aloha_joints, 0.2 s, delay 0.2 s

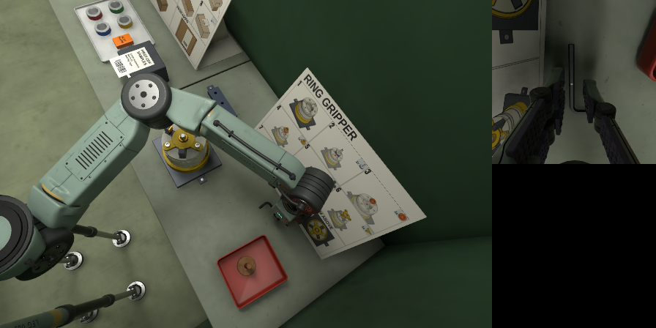R joints -30 107 91 90 -107 -89 16, 753 -148 41, 0 0 -100, -97 -24 0, 19. Torso joints 616. Base. Camera 537 -190 760, 24 27 -93, 90 -42 11
[-0.532, 1.861, 1.597, 1.579, -1.861, -1.545, 0.287, 0.16, 0.616, 0.000, 0.000, 0.000]

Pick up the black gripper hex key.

[-0.534, 1.853, 1.600, 1.586, -1.851, -1.535, 0.282, 0.16, 0.616, 0.000, 0.000, 0.000]
